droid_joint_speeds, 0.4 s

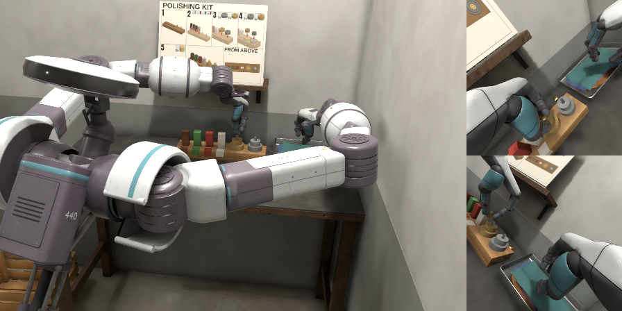R joints -46 126 77 75 125 -30 -37, 972 -331 923, 32 20 -92, 72 58 38, 25, tips 21 35 153, 30 80 155, 5 81 154. L joints 139 17 -100 82 69 -69 69, 904 -84 936, 0 0 -100, -100 3 0, 10, tips 22 -44 152, 31 -72 154, 6 -76 154. Torso joints 276. Base. Camera -619 -655 1582, 84 33 -43, 37 -93 3

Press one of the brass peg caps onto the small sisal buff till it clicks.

[-0.01, 0.00, 0.00, 0.00, 0.00, 0.00, -0.01, 0.79, 0.000, 0.000, 0.000, 0.000, 0.000, 0.000, 0.000, 0.000, 0.000, -0.03, -0.04, -0.02, -0.14, 0.02, 0.06, -0.09, 1.00, 0.000, 0.000, 0.000, 0.000, 0.000, 0.000, 0.000, 0.000, 0.000, 0.005, 0.000, 0.000, 0.000]
